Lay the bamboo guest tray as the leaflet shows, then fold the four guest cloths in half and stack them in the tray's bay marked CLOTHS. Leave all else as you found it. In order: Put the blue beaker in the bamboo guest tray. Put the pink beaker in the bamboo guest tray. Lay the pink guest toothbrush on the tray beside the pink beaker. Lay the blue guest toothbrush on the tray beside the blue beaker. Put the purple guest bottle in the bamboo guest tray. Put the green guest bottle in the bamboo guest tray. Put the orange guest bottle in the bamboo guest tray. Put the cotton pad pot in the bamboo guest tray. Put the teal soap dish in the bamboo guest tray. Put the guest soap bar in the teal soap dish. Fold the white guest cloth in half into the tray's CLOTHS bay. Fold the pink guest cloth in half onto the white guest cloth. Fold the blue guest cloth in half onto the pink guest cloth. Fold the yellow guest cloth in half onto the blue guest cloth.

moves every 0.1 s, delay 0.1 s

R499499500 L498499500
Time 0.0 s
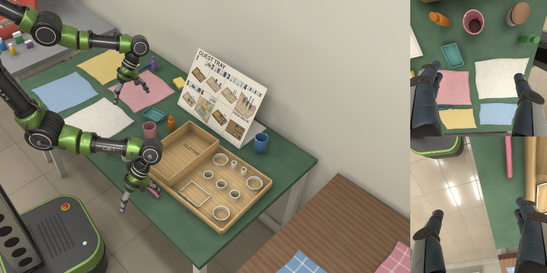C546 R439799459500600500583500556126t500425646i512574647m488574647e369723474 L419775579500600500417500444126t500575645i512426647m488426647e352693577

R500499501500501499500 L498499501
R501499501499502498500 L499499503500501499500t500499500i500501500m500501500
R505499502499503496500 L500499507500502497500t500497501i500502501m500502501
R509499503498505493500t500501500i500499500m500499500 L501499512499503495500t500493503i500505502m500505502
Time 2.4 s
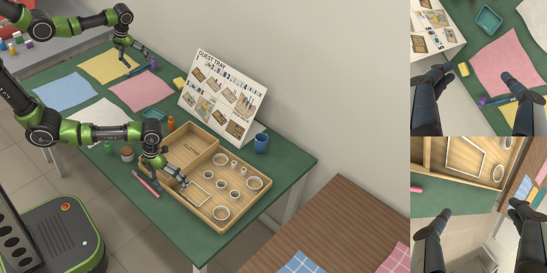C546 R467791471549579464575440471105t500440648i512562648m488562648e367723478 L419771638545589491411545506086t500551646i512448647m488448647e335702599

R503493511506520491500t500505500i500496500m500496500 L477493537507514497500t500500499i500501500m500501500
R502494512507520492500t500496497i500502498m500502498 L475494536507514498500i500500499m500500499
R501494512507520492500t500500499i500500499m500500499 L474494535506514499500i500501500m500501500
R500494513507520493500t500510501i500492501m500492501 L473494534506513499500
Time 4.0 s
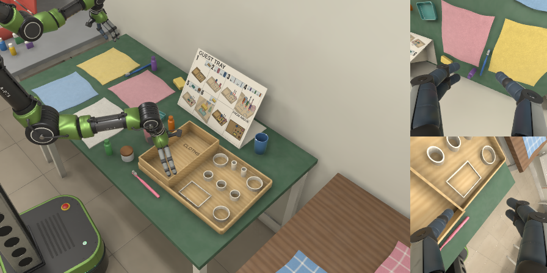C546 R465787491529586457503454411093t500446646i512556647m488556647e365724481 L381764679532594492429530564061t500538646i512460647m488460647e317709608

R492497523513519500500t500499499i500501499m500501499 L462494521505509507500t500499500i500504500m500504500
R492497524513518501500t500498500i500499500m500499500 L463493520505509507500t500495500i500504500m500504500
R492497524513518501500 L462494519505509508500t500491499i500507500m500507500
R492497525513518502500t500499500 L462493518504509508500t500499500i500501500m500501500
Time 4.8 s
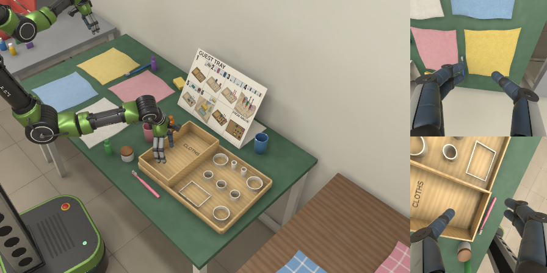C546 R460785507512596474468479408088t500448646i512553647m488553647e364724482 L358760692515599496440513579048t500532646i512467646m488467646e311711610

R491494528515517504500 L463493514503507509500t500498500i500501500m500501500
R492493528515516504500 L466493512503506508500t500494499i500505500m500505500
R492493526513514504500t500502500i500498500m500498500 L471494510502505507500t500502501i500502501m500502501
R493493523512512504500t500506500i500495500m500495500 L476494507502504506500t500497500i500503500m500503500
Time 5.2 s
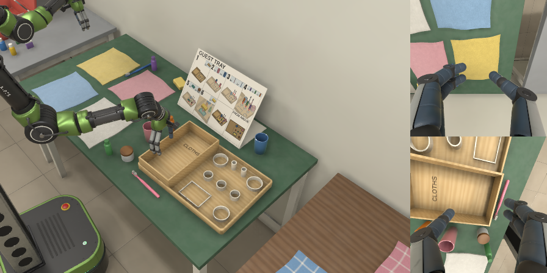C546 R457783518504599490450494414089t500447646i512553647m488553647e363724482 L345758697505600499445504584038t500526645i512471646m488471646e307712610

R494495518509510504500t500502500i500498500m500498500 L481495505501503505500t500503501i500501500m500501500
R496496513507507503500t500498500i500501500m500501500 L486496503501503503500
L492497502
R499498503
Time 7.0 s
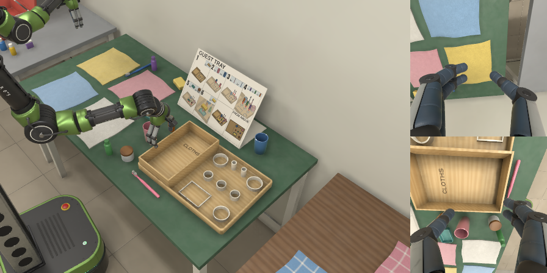C546 R456781523500600500441500419088t500447646i512552647m488552647e363724482 L340757699501600500448501586040t500529646i512472646m488472646e305713610

B512485505
B519478507
B525471509
B530464511
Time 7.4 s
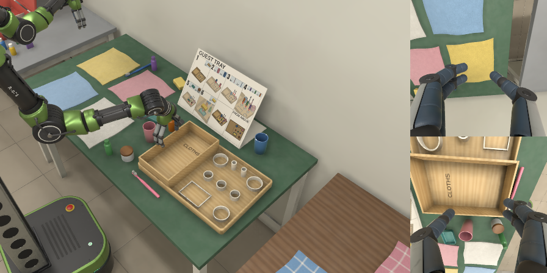C546 R467781524500600500443500418088t500447646i512552647m488552647e376724481 L347757696501600500447501585040t500529646i512472646m488472646e315713607

B534459513
B538455514
B540452515
B542450515
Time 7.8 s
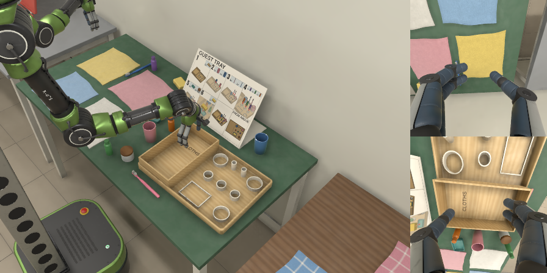C546 R491782524500600500447500415088t500447646i512552647m488552647e402724477 L364757691501600500443501582040t500529646i512472646m488472646e335713600

B543449516
B543449516
B542450516
B540452515
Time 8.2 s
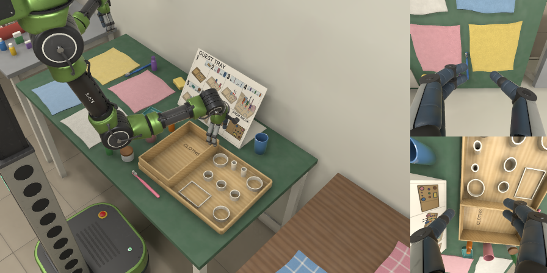C546 R519782526500600500451500413088t500447646i512552647m488552647e431724475 L384757687500600500439500579040t500529646i512472646m488472646e359713594

B538456514
B534460512
L497500500 B529465511
L497500500500500500500 B524471509
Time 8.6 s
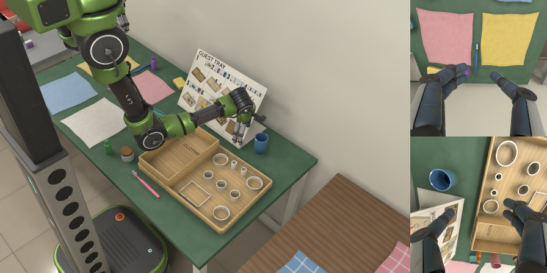C546 R541782528499600500454499411088t500447646i512552647m488552647e455724473 L400757684500600500436500577040t500529646i512472646m488472646e378713590

B518478507
B512485505
B506493502
hold
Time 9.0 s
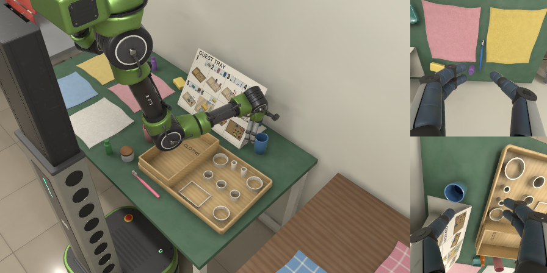C546 R550782529499600500456500410088t500447646i512552647m488552647e464724473 L406757683500600500435500576040t500529646i512472646m488472646e386713589

hold
hold
hold
hold
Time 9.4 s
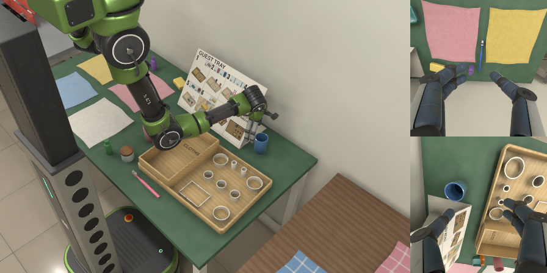C546 R548781529500600500456500410088t500447646i512552647m488552647e464724474 L405757683500600500435500576040t500529646i512472646m488472646e386713589

hold
hold
hold
hold
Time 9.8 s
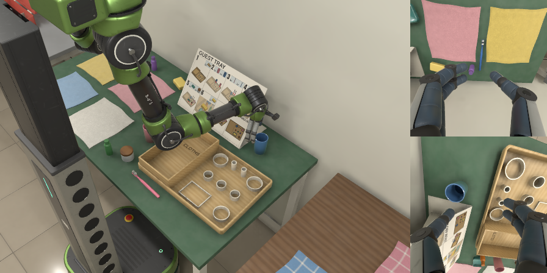C546 R549782529500600500456500410088t500447646i512552647m488552647e465724473 L406757683500600500435500576040t500529646i512472646m488472646e386713589

R501501502
R504505506
R509511512500501500500
R514517517
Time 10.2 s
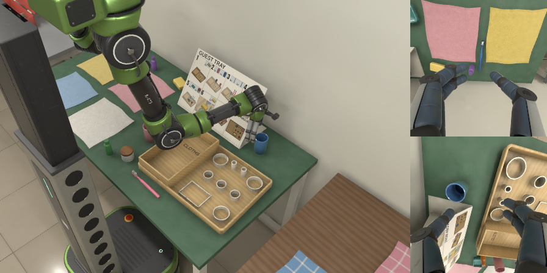C546 R550783531500600500455500410088t500447646i512552647m488552647e466724475 L405757683500600500435500576040t500529646i512472646m488472646e386713589

R517524523500502500500t500503500i500497500m500497500
R520528527501502499500t500499500i500501500m500501500
R519531527501502499500t500504500i500497500m500497500
R517531523t500499500i500501500m500501500
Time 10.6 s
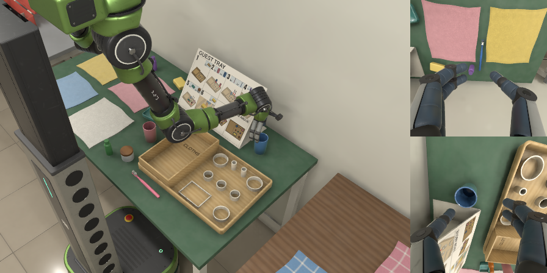C546 R557792539500600500454499411086t500448646i512551647m488551647e475720481 L405757683500600500435500576040t500529646i512472646m488472646e386713589

R512531516
R507530510i500501500m500501500
R503529504
R501527501
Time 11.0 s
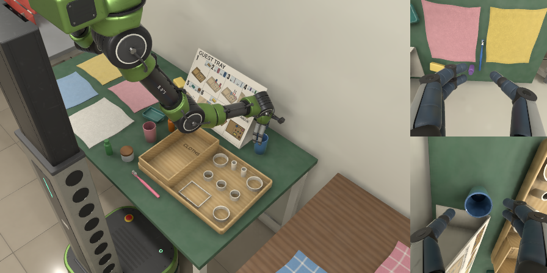C546 R560802544500600500453500412087t500447646i512551647m488551647e482716486 L405757683500600500435500576040t500529646i512472646m488472646e386713589

R499524499
R500520499
R499515499500501500500
R500510499
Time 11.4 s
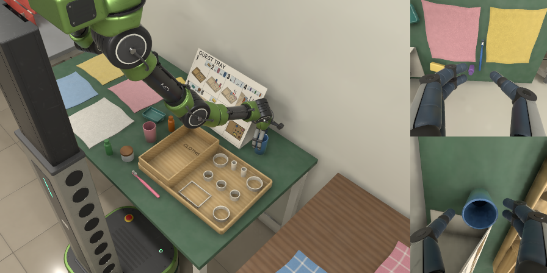C546 R560810544500600500453500412087t500447646i512551647m488551647e486713488 L405757683500600500435500576040t500529646i512472646m488472646e386713589

hold
hold
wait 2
Rt500503500i500496500m500496500
Rt500504500
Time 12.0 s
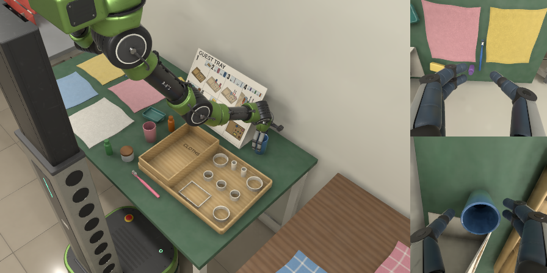C546 R560811544500600500452500412086t500448646i512551647m488551647e487713489 L405757683500600500435500576040t500529646i512472646m488472646e386713589

R499499499i500496500m500495500
Rt500504500i500495500m500495500
Rt500504500m500495500
Rt500504500i500495500m500495500
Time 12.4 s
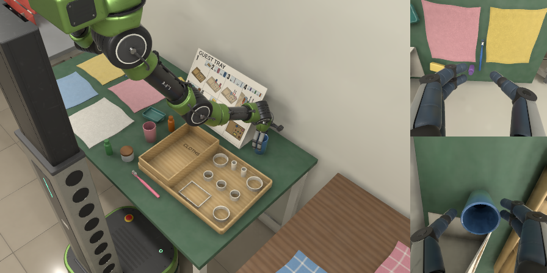C546 R560811544500600500452500412075t500453646i512545647m488545647e487713489 L405757683500600500435500576040t500529646i512472646m488472646e386713589

Rt500504500i500495500m500495500
Rt500504500i500495500m500495500
Rt500504500i500495500m500495500
Rt500504500i500495500m500495500
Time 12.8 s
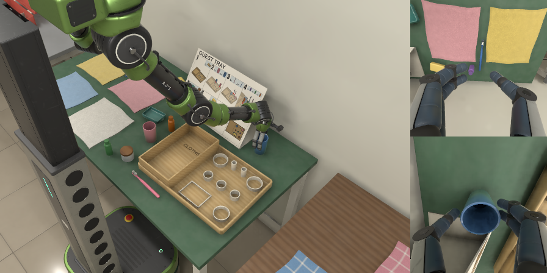C546 R560811544500600500452500412065t500457646i512540647m488539647e487713489 L405757683500600500435500576040t500529646i512472646m488472646e386713589

Rt500505500i500495500m500495500
Rt500505500i500495500m500495500
Rt500505500i500495500m500495500
Rt500505500i500495500m500499500
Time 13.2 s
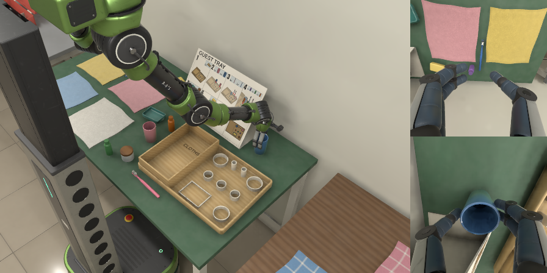C546 R560811544500600500452500412056t500462646i512535647m488535647e487713489 L405757683500600500435500576040t500529646i512472646m488472646e386713589

Rt500505500i500500499m500501500
Rt500501500i500499500m500499500
Rt500505499i500495499m500494499
Rt500510497i500489498m500489498
Rt500513497i500487498m500487498
